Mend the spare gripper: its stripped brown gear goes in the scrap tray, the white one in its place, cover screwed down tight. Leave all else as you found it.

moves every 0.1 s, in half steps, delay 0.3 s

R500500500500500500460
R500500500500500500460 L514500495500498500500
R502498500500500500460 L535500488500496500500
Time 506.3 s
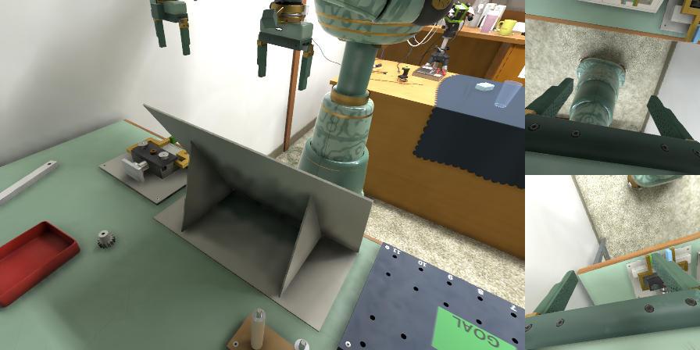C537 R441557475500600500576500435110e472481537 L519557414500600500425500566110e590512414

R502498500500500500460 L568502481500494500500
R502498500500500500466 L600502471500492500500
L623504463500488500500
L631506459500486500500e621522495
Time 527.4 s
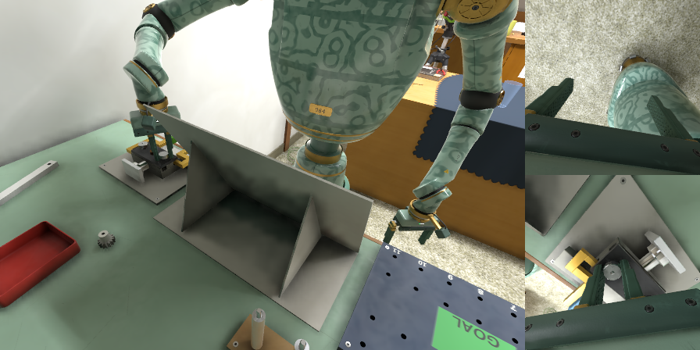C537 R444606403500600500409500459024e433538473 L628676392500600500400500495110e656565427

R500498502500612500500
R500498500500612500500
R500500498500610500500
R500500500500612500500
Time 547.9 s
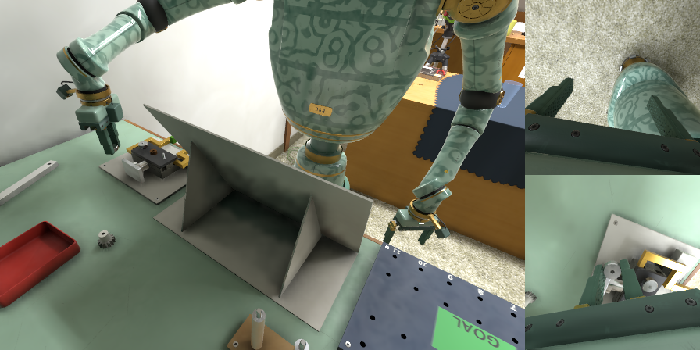C537 R412602402500600500508500600024e431532470 L628676392500600500400500495110e656565427

R500538502500540500500
R502530502500520500500
R502526502
R502514500
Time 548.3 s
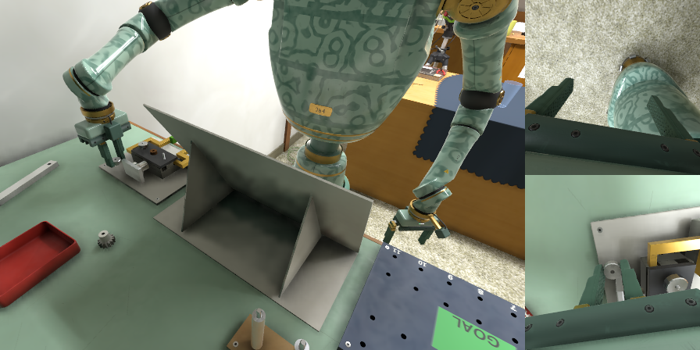C537 R412613402500600500555500583024e433537468 L628676392500600500400500495110e656565427

hold
R500500500
hold
R500500500500500500511
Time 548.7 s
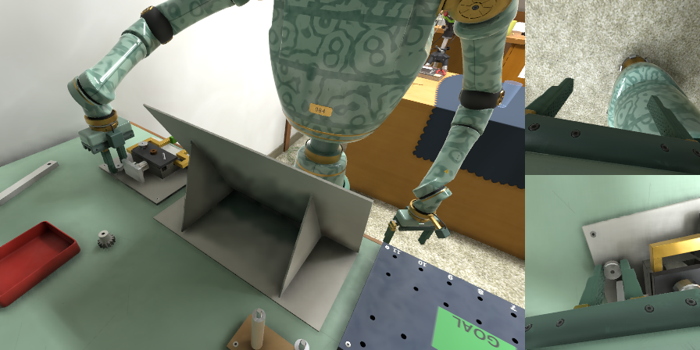C537 R412617402500600500557500582024e433539467 L628676392500600500400500495110e656565427

hold
R500496500
R500478500
R500458500498506500500
R500448500498532500500
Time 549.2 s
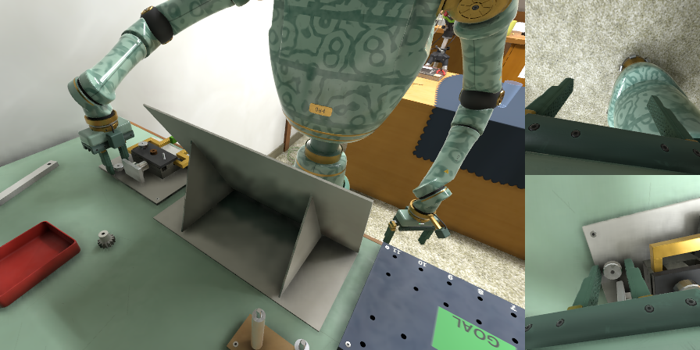C537 R412617402500600500557500582035e433539467 L628676392500600500400500495110e656565427

R500446500500562500500
R500452500500580498500
R500460500500584498500
R502472502500574498500
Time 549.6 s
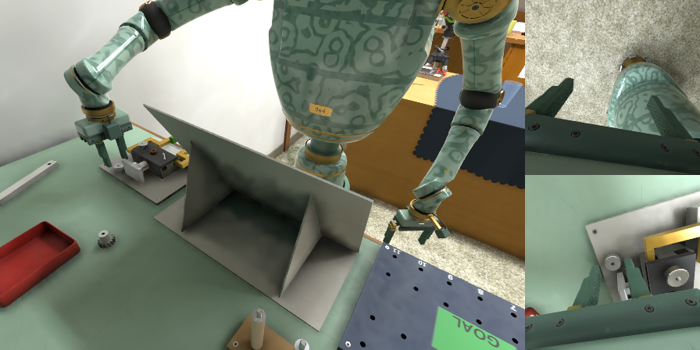C537 R412609402500600499565501576035e432535469 L628676392500600500400500495110e656565427

R504482502500564500500
R508490507500560500500
R511494511500562498500
R515498515500576498500
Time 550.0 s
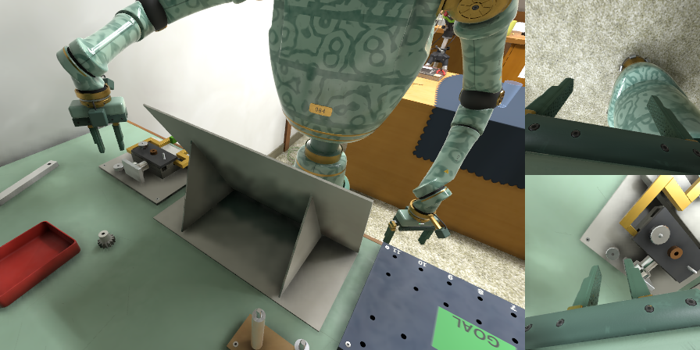C537 R412601402500600499596500527035e430531471 L628676392500600500400500495110e656565427

R521500518500592498500
R523500520500602498500
R523500520500606500500
R521500520500606500500
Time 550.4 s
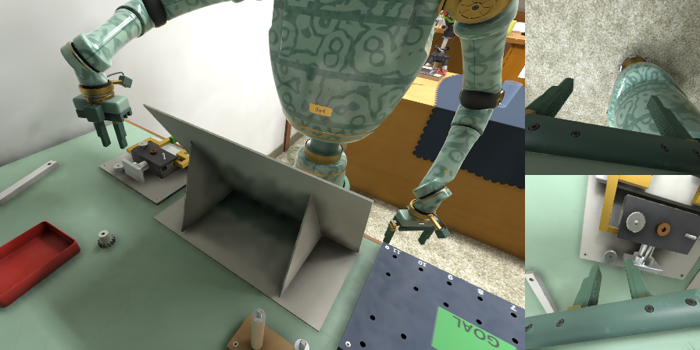C537 R414599404500600499597500477035e430529473 L628676392500600500400500495110e656565427

R523500520500606498500
R523500522500606498500
R523500520498606498500
R523498520498602498500
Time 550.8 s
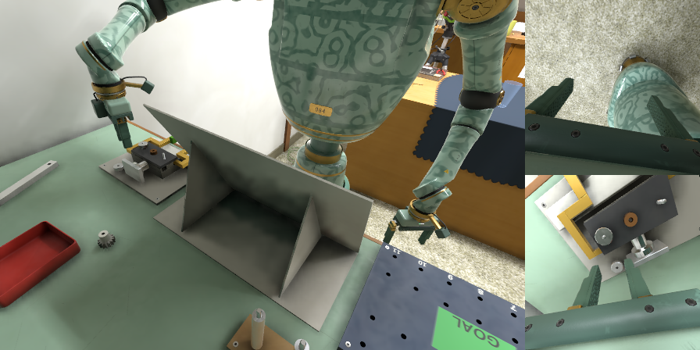C537 R419600408499600500553500415035e429526478 L628676392500600500400500495110e656565427

R521498518500596498500
R515500515500574500500
R511500509500550500500
R506500504500526498500
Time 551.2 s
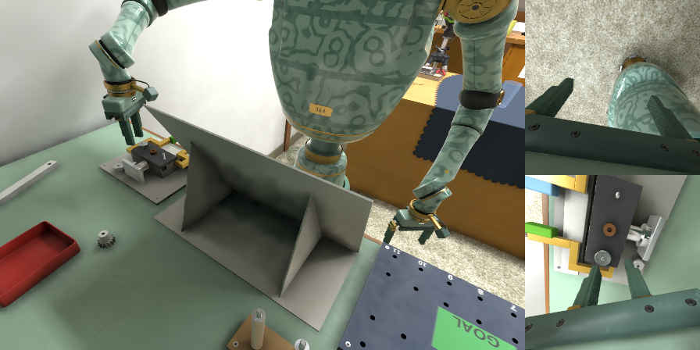C537 R424599413500600499478499403035e429523482 L628676392500600500400500495110e656565427

hold
hold
hold
R500512500
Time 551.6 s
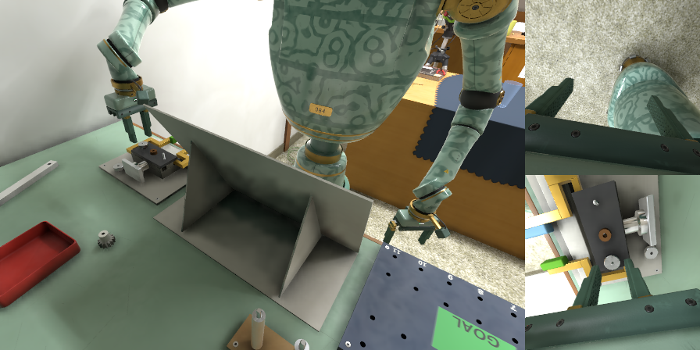C537 R427600415500600500440500420035e430522483 L628676392500600500400500495110e656565427

R502526500
R502532500
R500530500
R502518502
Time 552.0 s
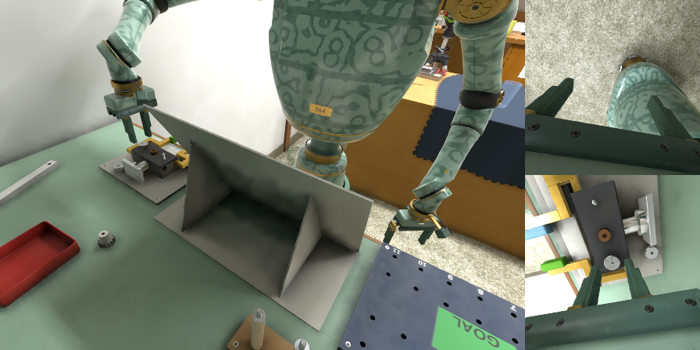C537 R427601415500600500441500420035e430522483 L628676392500600500400500495110e656565427

R500506502
R500500500
hold
R500498500500500500465
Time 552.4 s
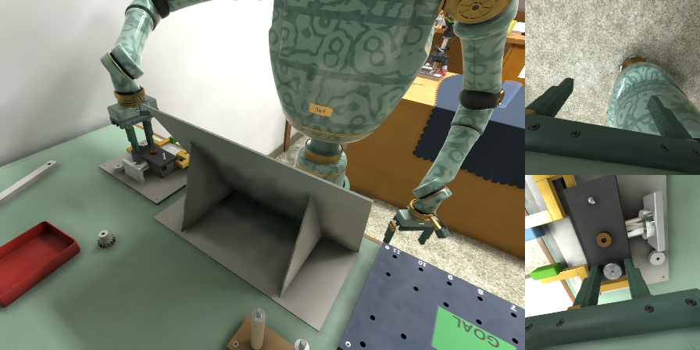C537 R427607415500600500441500420035e430525482 L628676392500600500400500495110e656565427

hold
hold
hold
R502498500500498500500
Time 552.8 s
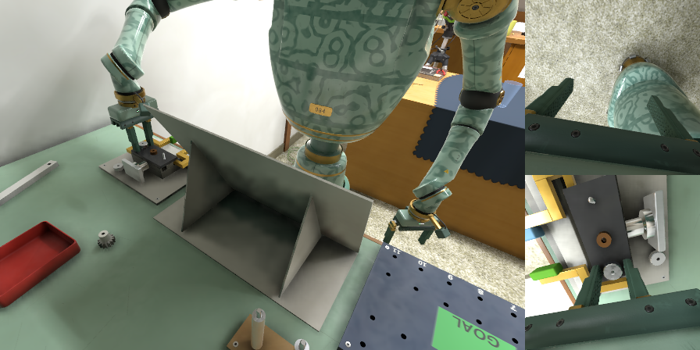C537 R427607415500600500441500420025e430525482 L628676392500600500400500495110e656565427

R502498500500482502500
R502498500500464502500
R502498500500448500500
R502498500500434500500
R502498500500414500500
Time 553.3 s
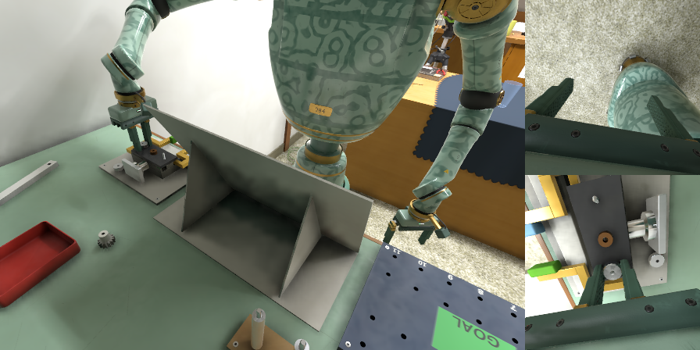C537 R427607415500600500448500415025e430525482 L628676392500600500400500495110e656565427

R502498500500398500500
R502498500500390502500
R502498500500388502500
R502498500500390500500
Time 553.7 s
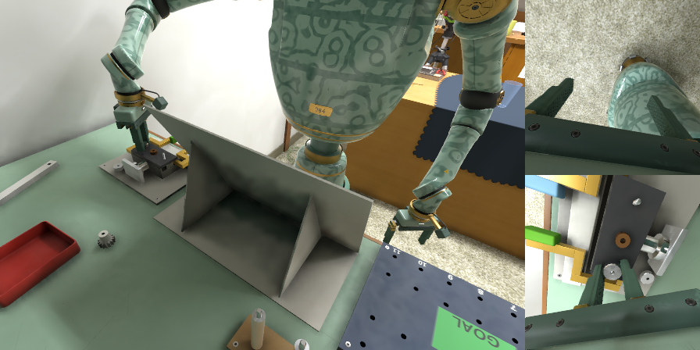C537 R427607415500600500512500401025e430525482 L628676392500600500400500495110e656565427

R502498500502390500500
R502498500502388502500
R502498502500388502500
R502498502500390502500
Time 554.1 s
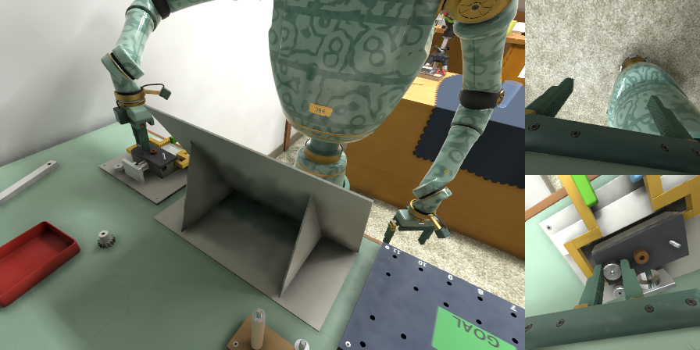C537 R427607415500600499575500434025e430525482 L628676392500600500400500495110e656565427

R502498502502390502500
R500498500502390502500
R500498500500388502500
R500498500500388502500
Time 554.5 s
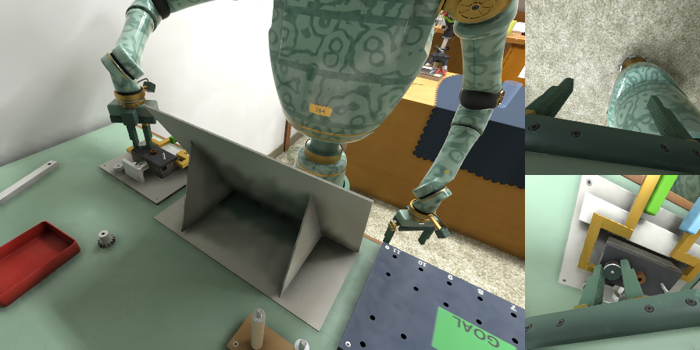C537 R427607415500600499599500511025e430525483 L628676392500600500400500495110e656565427

R500498500500390502500
R500498500500390502500
R500498500500388502500
R500498500500388502500
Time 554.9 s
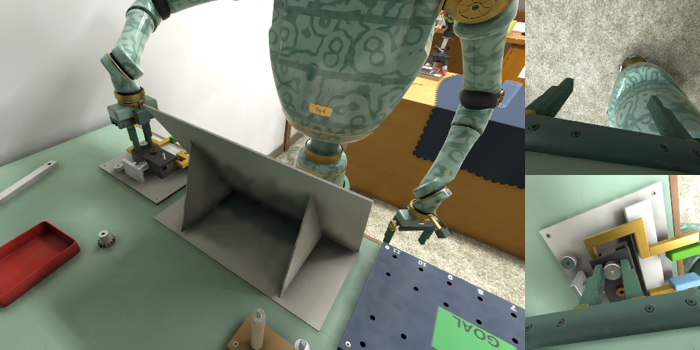C537 R427607415501600500558500581025e431526482 L628676392500600500400500495110e656565427

R500498500500390502500
R500498500500390502500
R500498500500388502500
R500498500500390502500
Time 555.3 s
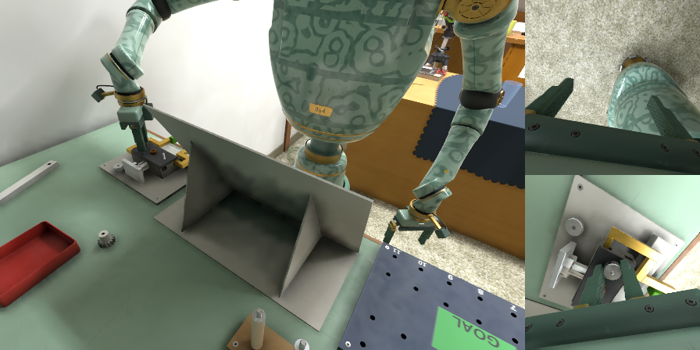C537 R427607415500600500479500598025e431526482 L628676392500600500400500495110e656565427

R500498500500390500500
R500498500500390500500
R500498500500396502500
R500498500500434502500
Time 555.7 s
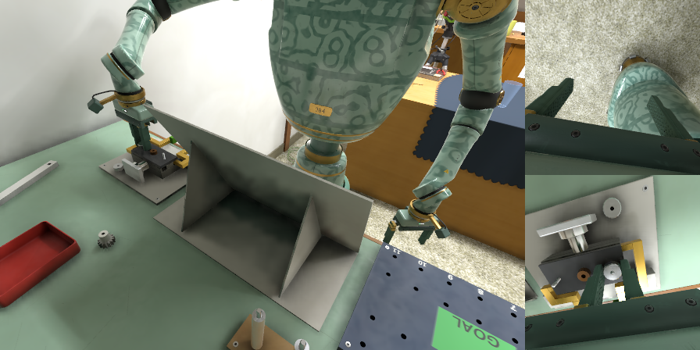C537 R427606415500600500414500551025e431527483 L628676392500600500400500495110e656565427

hold
hold
hold
R502498500500546500510
